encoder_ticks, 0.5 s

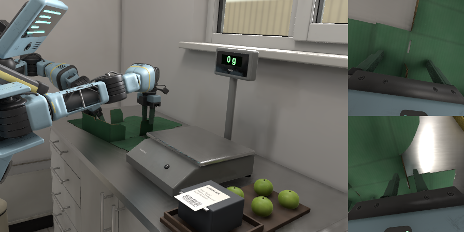R joints 130 3 -102 34 -74 93 -151, 673 -111 72, -1 0 -100, 2 -100 0, 36. L joints 135 31 -109 108 -104 71 -99, 554 123 18, 40 0 -92, 1 -100 0, 110. Torso joints 381. Base. Camera -226 -1211 464, 67 70 -25, 73 -68 5
3523,2083,884,2435,1208,3105,331,36,3585,2406,809,3279,869,2852,918,110,381,0,0,2048

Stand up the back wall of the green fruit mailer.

3509,2079,881,2427,1203,3094,327,36,3570,2404,795,3281,842,2838,934,110,380,0,0,2048
